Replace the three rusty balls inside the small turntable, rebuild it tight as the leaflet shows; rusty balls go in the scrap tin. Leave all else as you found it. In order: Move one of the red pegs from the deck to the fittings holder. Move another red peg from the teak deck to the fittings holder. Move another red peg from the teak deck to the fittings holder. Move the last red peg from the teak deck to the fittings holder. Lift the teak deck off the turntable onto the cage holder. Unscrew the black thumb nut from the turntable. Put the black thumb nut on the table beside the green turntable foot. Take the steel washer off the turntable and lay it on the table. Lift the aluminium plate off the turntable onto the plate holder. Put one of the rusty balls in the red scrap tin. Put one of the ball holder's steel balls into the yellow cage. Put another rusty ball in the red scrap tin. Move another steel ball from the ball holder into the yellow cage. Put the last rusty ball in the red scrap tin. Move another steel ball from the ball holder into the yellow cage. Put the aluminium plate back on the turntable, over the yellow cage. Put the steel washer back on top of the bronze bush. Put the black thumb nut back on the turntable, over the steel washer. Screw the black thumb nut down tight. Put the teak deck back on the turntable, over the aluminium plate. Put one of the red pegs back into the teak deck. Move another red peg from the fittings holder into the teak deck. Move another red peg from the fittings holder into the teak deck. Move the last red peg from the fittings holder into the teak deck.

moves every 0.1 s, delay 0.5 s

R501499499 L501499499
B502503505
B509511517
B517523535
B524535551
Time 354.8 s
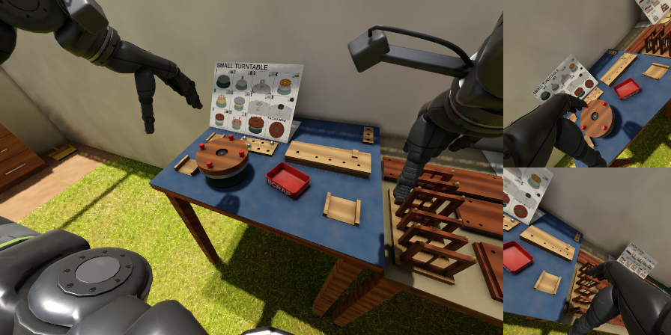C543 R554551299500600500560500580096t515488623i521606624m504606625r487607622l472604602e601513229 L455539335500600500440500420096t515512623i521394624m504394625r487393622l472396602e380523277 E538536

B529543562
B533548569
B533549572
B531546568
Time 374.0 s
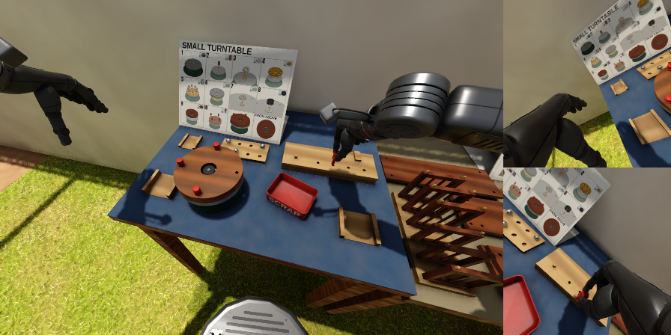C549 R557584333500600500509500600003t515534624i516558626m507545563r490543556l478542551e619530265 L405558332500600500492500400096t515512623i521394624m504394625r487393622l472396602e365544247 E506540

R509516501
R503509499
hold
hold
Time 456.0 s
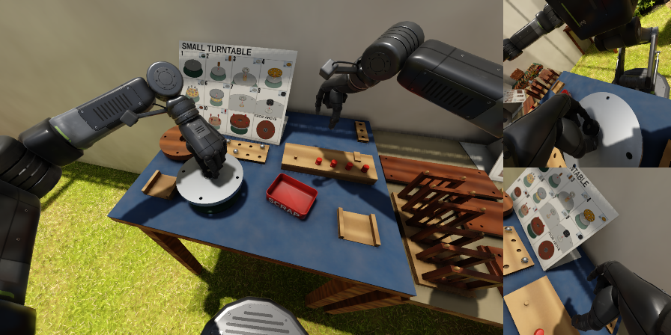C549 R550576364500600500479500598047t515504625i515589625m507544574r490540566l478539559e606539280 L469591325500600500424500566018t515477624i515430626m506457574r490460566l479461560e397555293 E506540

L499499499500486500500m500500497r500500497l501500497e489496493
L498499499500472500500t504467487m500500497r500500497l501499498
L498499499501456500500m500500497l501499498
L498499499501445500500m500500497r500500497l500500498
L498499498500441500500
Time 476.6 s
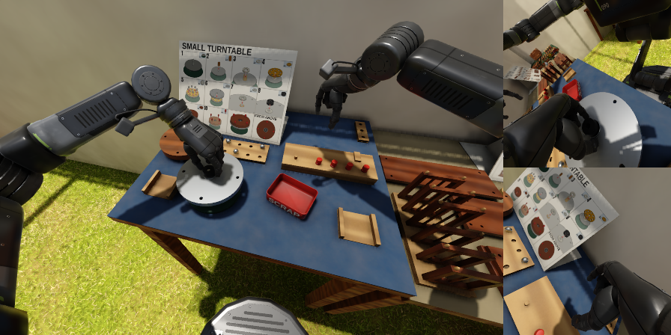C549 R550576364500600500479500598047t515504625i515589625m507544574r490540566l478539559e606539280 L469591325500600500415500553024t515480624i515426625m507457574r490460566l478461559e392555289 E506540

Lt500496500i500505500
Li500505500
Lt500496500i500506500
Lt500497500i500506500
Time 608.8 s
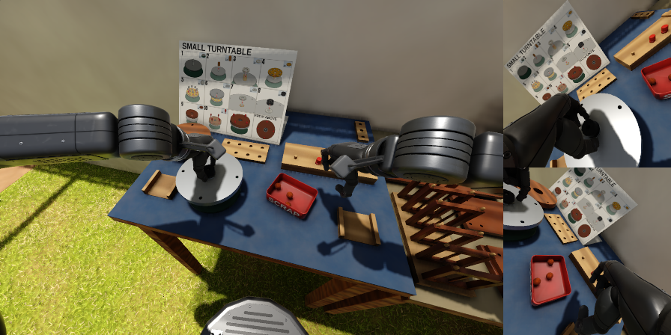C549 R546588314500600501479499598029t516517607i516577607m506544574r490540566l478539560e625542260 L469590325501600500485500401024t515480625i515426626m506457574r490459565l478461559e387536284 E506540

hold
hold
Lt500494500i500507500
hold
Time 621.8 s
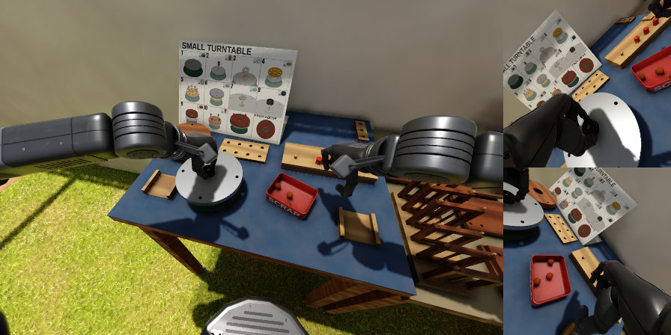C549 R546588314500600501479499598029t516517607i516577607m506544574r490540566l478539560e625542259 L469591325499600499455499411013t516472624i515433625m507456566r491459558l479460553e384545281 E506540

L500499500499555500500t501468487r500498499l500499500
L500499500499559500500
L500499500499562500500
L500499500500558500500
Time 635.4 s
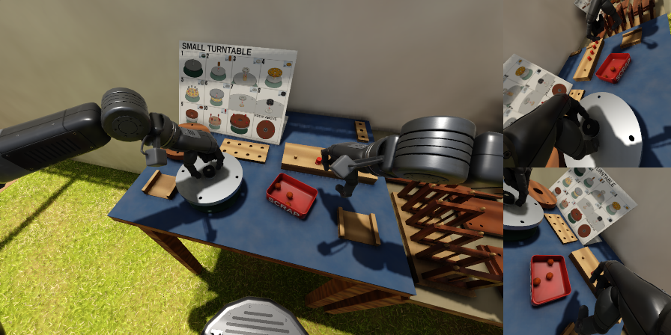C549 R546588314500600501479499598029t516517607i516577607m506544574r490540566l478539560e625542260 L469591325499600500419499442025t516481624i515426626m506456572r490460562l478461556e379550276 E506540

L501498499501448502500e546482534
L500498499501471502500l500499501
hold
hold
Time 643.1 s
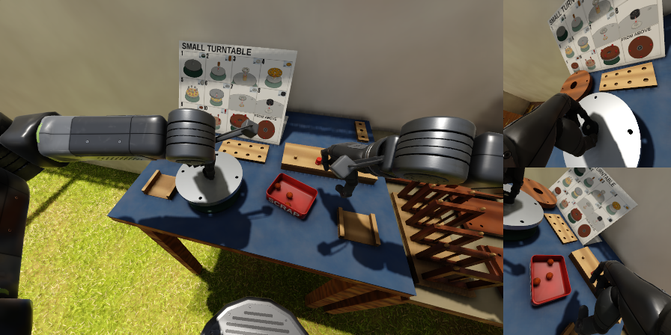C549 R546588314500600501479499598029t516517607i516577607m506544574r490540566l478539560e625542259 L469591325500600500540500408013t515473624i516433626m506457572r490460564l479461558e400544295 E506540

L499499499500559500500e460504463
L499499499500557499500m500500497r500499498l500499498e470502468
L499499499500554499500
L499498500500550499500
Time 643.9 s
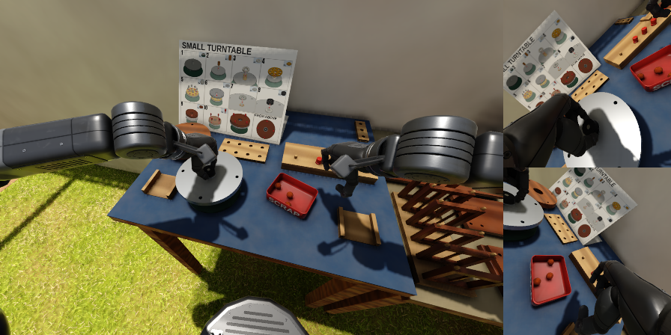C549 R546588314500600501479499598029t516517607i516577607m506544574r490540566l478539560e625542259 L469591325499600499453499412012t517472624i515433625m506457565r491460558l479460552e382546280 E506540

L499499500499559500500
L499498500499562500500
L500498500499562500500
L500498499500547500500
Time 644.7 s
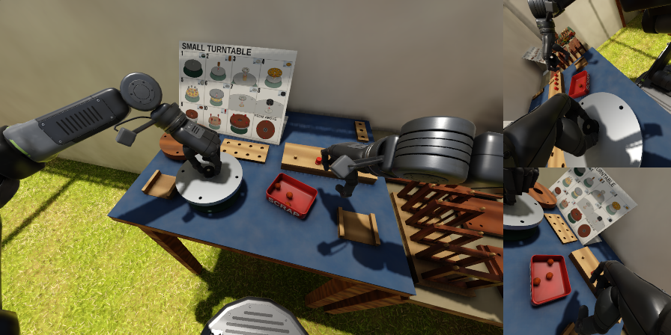C549 R546588314500600501479499598029t516517607i516577607m506544574r490540566l478539560e625542260 L469591325500600500404500529013t517472624i515433626m506455563r490457556l478458551e388553286 E506540

L499498500500498501500t499478493i504525492
L499498500500495500500t500495499i501506499
L499498500500488500500t500501500i500499500
L500499500500479500500t500501500
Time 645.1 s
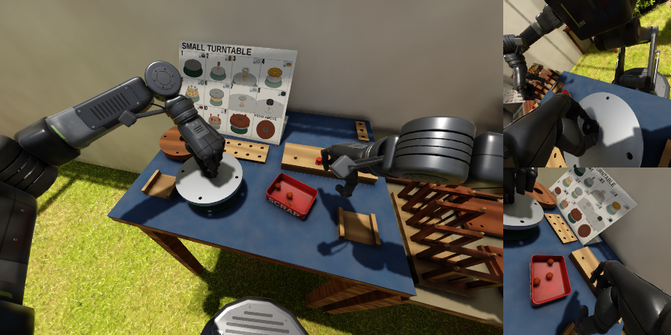C549 R546588314500600501479499598029t516517607i516577607m506544574r490540566l478539560e625542259 L469591325501600501425500566013t517472624i515433626m506455563r490457556l478458551e397555293 E506540

L499499499500462501500t500502500i500499500e474496480
L499499499500448500500t500502500i500499500
L499499498500442500500t500507499i500495499m500501503r500501502l500501501
L500498498500442499500t499506500i500494499m500501507r500503503l501503503e472490471
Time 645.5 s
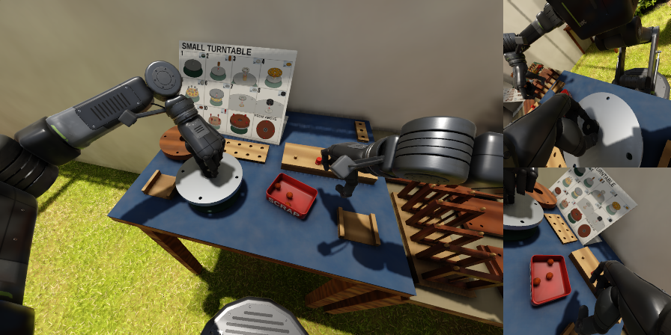C549 R546588314500600501479499598029t516517607i516577607m506544574r490540566l478539560e625542259 L469591325500600500423500564014t517473624i514432626m506455563r490457556l478458551e396555293 E506540

L500499498500445499500t499504500i500496499m500502507r500501505l500502505
L501498498501448499500i501500500m500501507r500501503
L501499498501450500500r500500502l500500502
L501499498500450500500i500502500m500499503r500500504l501500502
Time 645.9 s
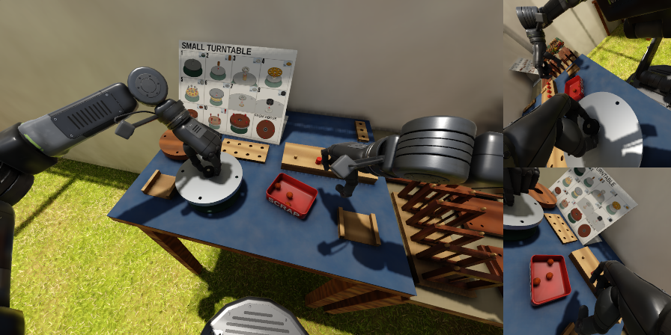C549 R546588314500600500479499598029t516517607i516577607m506544574r490540566l478539560e625542259 L468591325499600500403499526018t516475624i515429626m506455563r490457556l478458551e388553286 E506540

L500499499500449500500
L501499499500446500500m500500501
L502498499501442500500r500500502l500500502
L502499499501439500500
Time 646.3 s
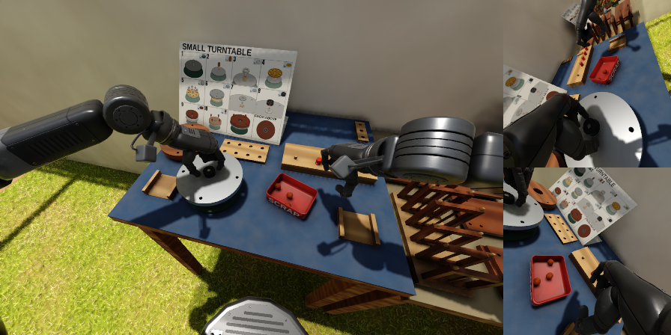C549 R546588314500600501479499598029t516517607i516577607m506544574r490540566l478539560e625542260 L468591325499600500411499455025t516481624i515424625m506457571r490459561l478461555e380551277 E506540

L502499499500437500500r500501501l500500502e551492542
L501499499500448501500r500501501e546484534
L500498499500470502500
hold
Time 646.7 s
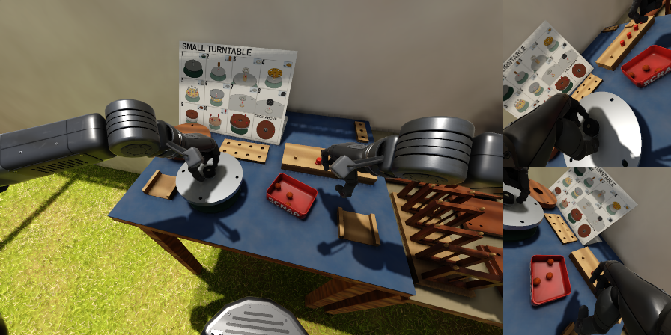C549 R546588315500600501479499598029t516517607i516577607m506544574r490540566l478539560e625542260 L469591325500600499457499410025t516481624i515426625m506456574r490459564l479461557e382549280 E506540

hold
hold
hold
hold
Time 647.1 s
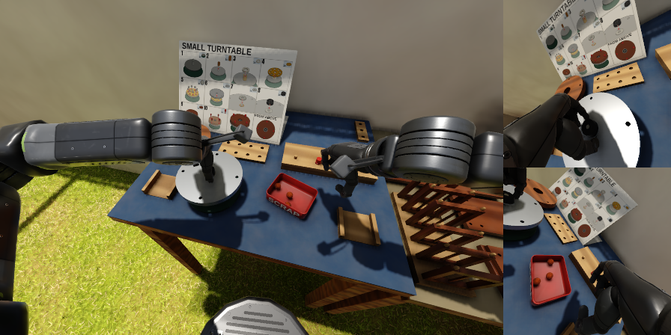C549 R546588314500600501479499598029t516517607i516577607m506544574r490540566l478539560e625542260 L469591325502600500525499403025t516481624i515426625m506457574r490459566l479461559e398546294 E506540

Lt499496500i500504500
hold
Lt500496500i500504500
Lt500496500i500504500
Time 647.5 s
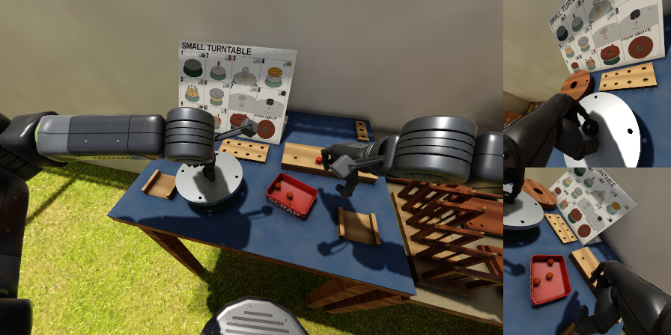C549 R546588314500600501479499598029t516517607i516577607m506544574r490540566l478539560e625542259 L469591325500600500540500408025t516481624i515426625m506457574r490460566l479461560e400544295 E506540

Li500504500
Lt500497500i500499500
Lt500497500
Lt500496500
Lt501495499i501507499
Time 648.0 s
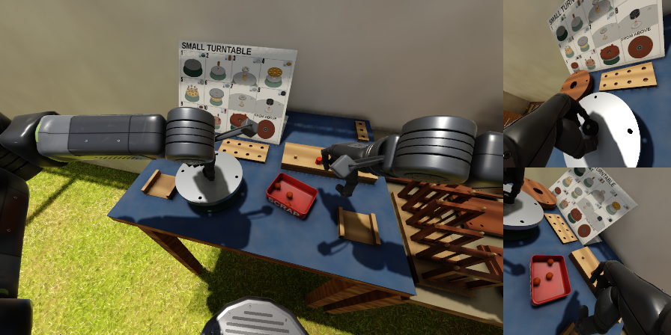C549 R546588314500600501479499598029t516517607i516577607m506544574r490540566l478539560e625542259 L469591324500600500540500408019t515477624i515429625m506457574r490460566l479461560e400544295 E506540

Lt502482495i503521495m500500497r500500497l500500498
Lt503471488i505531488l501500497
Lt504468486i505533486m500500497r500500497
L500499500500507500500t504467486m500500497r500500497l501499497
L501499500500521500500t509468487i497531486m500500497r500500497
L499499499500537500500i502531487m500500497r500500497l500500498e465500476
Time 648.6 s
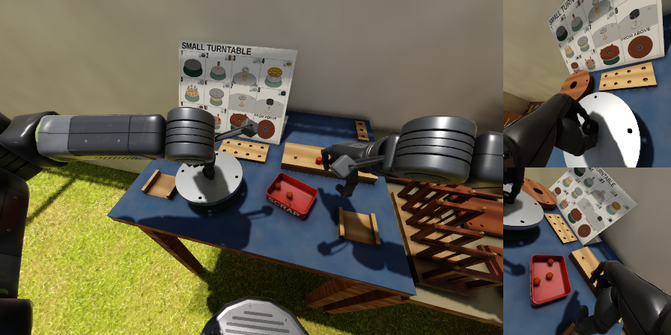C549 R546588314500600501479499598029t516517607i516577607m506544574r490540566l478539560e625542259 L469591324500600500540500408015t515473624i515430625m506457574r490460566l479461560e400544295 E506540

L498499499500551499500t509466486m500500497r500500497l500500498
L498499499500557499500
L499499500500558499500t504467486m500500497r500499497l500499498e463504464
L500499500500555499500
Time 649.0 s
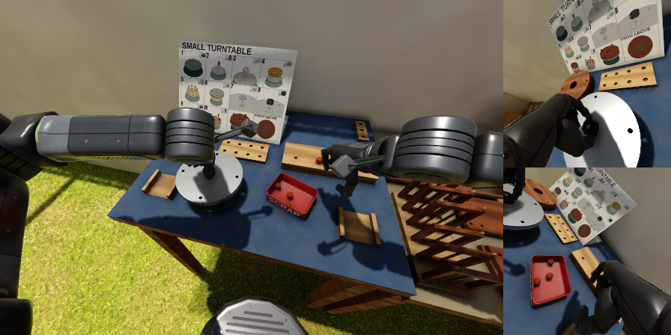C549 R546588314500600501479499598029t516517607i516577607m506544574r490540566l478539560e625542259 L469591325500600500538500408012t511472623i518433625m506457570r490460562l479461556e400544295 E506540

L500499500500552499500
L500499500500550499500t501467486m500499498r499499499l500499499
L500499500501549499500
L500499500501550499500
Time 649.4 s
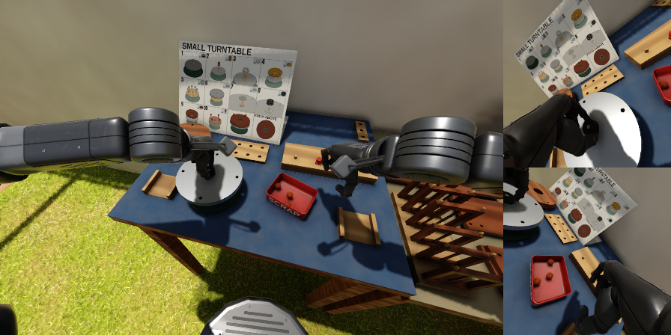C549 R546588314500600501479499598029t516517607i516577607m506544574r490540566l478539560e625542260 L469591325499600499481499402012t518472624i515433625m506457566r490460559l479460553e387546284 E506540

L500499500500551499500m500499500r500498499e514517516
L500499500500556500500
L500499499500560500500
L500499499500563500500
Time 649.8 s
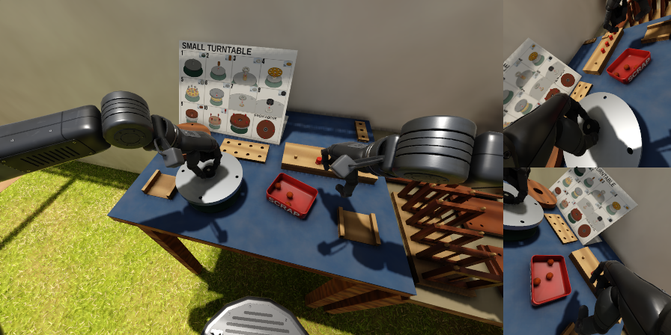C549 R546588314500600501479499598029t516517607i516577607m506544574r490540566l478539560e625542260 L469591325499600499423499436012t518472624i515433625m507456564r490459557l478459552e380547276 E506540

L500499499500558500500t500468486i505532486
L500498499500539500500
hold
L499498498500504501500
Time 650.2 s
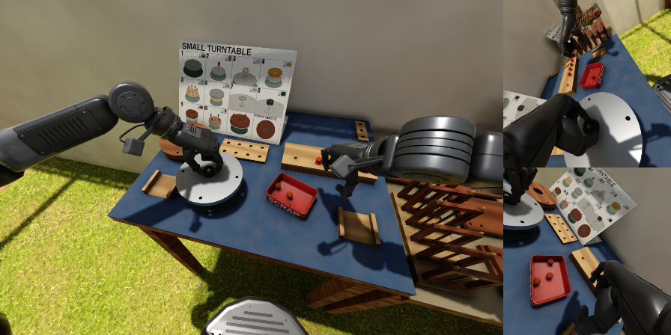C549 R546588314500600501479499598029t516517607i516577607m506544574r490540566l478539560e625542260 L469591325500600500400500497013t518471624i515432625m506455563r490457556l478458551e384552281 E506540

hold
Lt502470488i503531487
L500498499500499501500t502485496i501516496
L500498499500497501500t501500500i501500500
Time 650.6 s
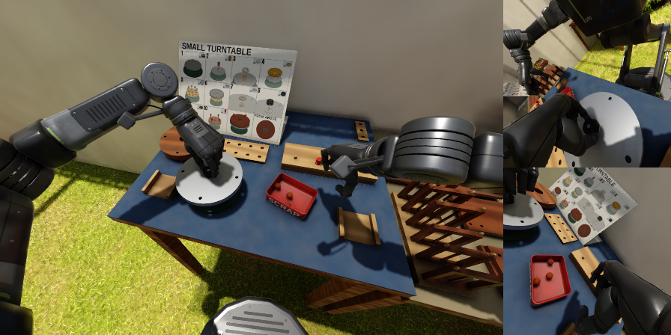C549 R546588314500600500479499598029t516517607i516577607m506544574r490540566l478539560e625542259 L469591325501600500422501563013t518471624i517432625m506455563r490457556l478458551e396555292 E506540

L500499499500492500500t501501500i501499500
L500499499500484500500t501501500i500498500e488497492
L499499499500471500500t501501500i500498500
L499499499500457500500t501502500i500497500
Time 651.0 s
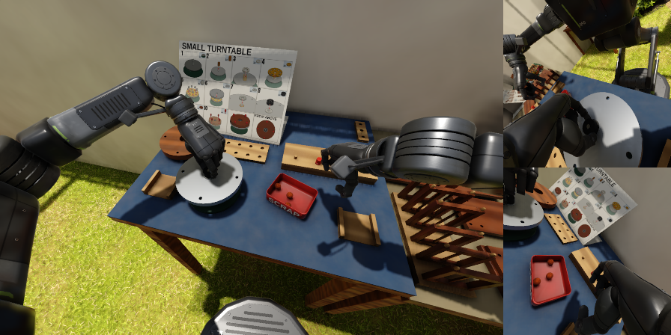C549 R546588314500600501479499598029t516517607i516577607m506544574r490540566l478539560e625542259 L469591325501600500425500566013t515471624i517432625m506455563r490457556l478458551e397555293 E506540

L499499498501448500500t500507500i499494500m500501505r500501502l500501503
L499499498501445500500t499506500i498496500m500502507r500502506e469491470
L500498499501446500500i498499500m500502508r500501504l501503504
L500498499500448499500t500501500i499502500m500500506r500503504l501502503
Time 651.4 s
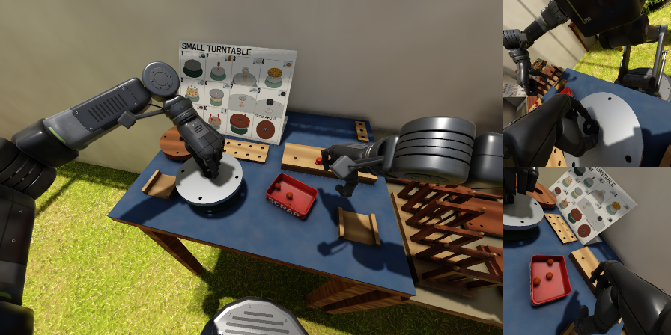C549 R546588314500600501479499598029t516517607i516577607m506544574r490540566l478539560e625542259 L469591325500600500418500558017t515474624i518430626m506455563r490457556l478458551e395555292 E506540

L501499499500449499500r500502504l501501503
L501499498500449499500m500499502
L501499498500449500500l500500502e506501506
L501499499500446500500r500499502l500500502
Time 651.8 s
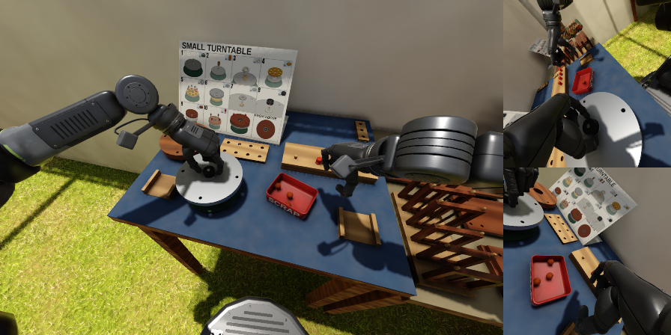C549 R546588314500600501479499598029t516517607i516577607m506544574r490540566l478539560e625542259 L468591325499600500400499500024t515480624i517425626m506456567r490458558l478459554e384553282 E506540

L501499500501450500500
L501498500501467500500
hold
hold
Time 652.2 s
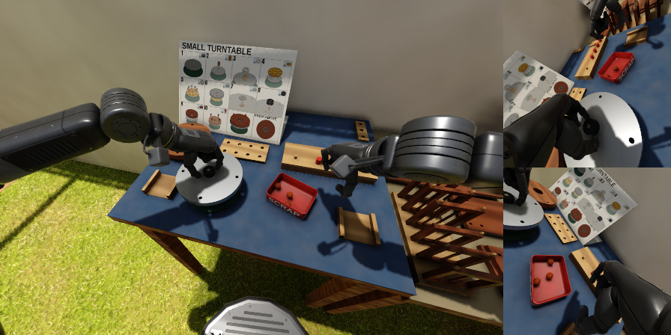C549 R546588314500600501479499598029t516517607i516577607m506544574r490540566l478539560e625542260 L469591325500600500421499438024t515481624i516426626m506456573r490461564l479461557e379550276 E506540

hold
hold
Lt500499500i500501500
Lt500495500i500505500
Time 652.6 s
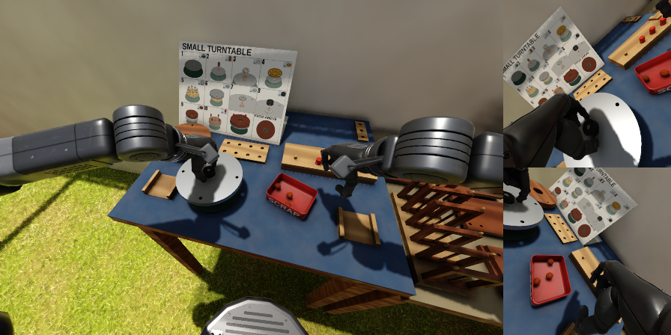C549 R546588314500600501479499598029t516517607i516577607m506544574r490540566l478539560e625542260 L469591325500600500471500404025t515481624i516426626m506456574r490460566l479461559e384551282 E506540

hold
Lt500496500i500505500
Lt500496500i500506500
Li500503500
Lt500499500i500504499
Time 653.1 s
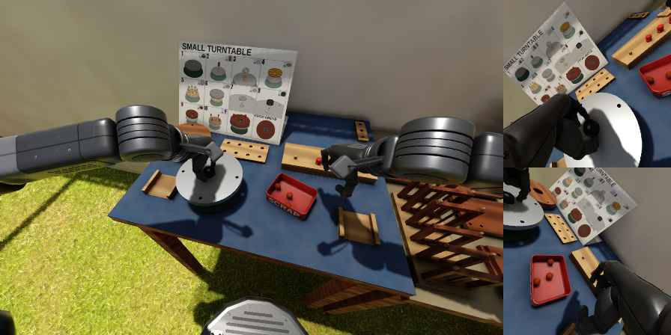C549 R546588314500600501479499598029t516517607i516577607m506544574r490540566l478539560e625542260 L469591325500600500473500404024t515480624i516427626m506456574r490460566l479461559e385551283 E506540

Lt502478494i503524492m500500499r500500499l500499499
Lt504460483i507540480m500500497r500500497l501500497
Lt506451473i510548470l501500497
Lm500500497r500500497l501499497
L500499499500510500500t507451472i511548469m500500497r500500497l501500498
L500499500500524500500t506453473m500500497l500500498
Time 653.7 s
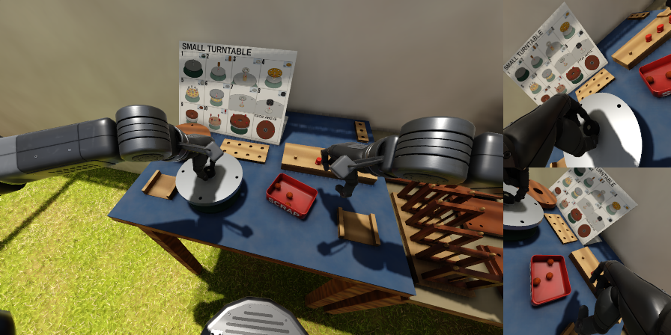C549 R546588314500600501479499598029t516517607i516577607m506544574r490540566l478539560e625542260 L469591325500600500473500404016t515475625i515432626m507456574r490460566l479461559e385550283 E506540

L500499501500538500500t506455474i511551469m500500497r500500497l500500498
L500499501500546499500
L500499501500550499500t506456475m500500497r500499497l500499498
L500498501500551499500
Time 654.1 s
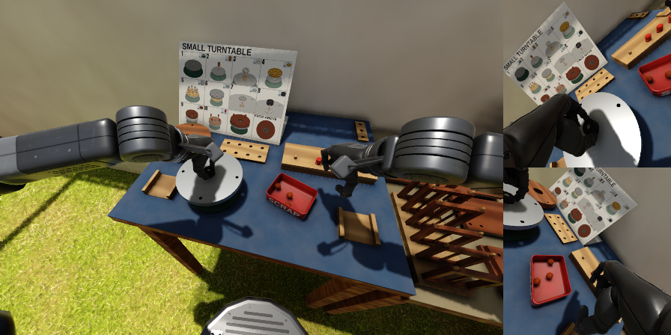C549 R546588314500600501479499598029t516517607i516577607m506544574r490540566l478539560e625542260 L469591325500600500472500404012t515471624i515432625m507456570r490460562l479460556e385551283 E506540

L501498501500552499500t505456475m500500497l500499498
L501498501500554499500m500499498r499499499e514505516
L501498500500555499500
L501498500500555499500
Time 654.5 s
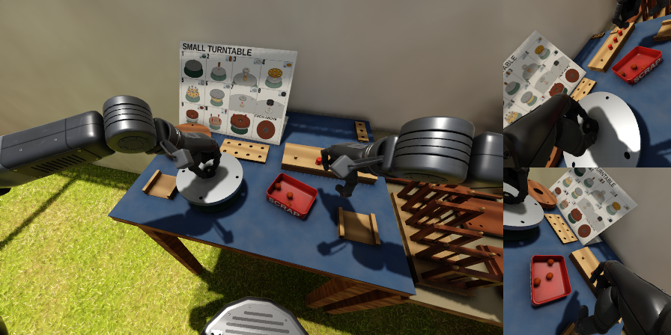C549 R546588315500600501479499598029t516517607i516577607m506544574r490540566l478539560e625542260 L469591325499600499437499423011t516470623i515431625m507456567r490460559l479460554e381552278 E506540

L502498500500555499500i511553468r500499499l500499500
L502498499500555500500e538503532
L502498499500544500500
L502498498500526500500
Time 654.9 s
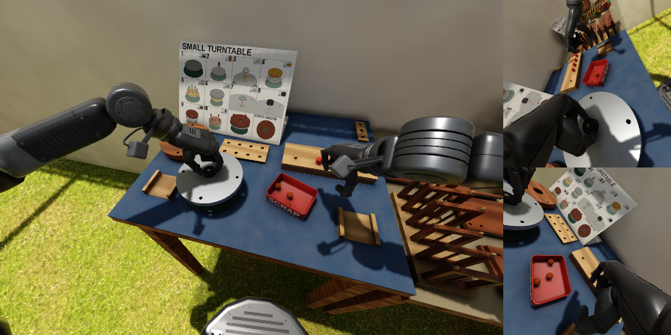C549 R546588315500600501479499598029t516517607i516577607m506544574r490540566l478539560e625542260 L468591325499600500401499487012t516469623i515431625m507455563r490459557l478459551e382554279 E506540

hold
hold
hold
L501498498500499500500t501466484i508543480r500499500
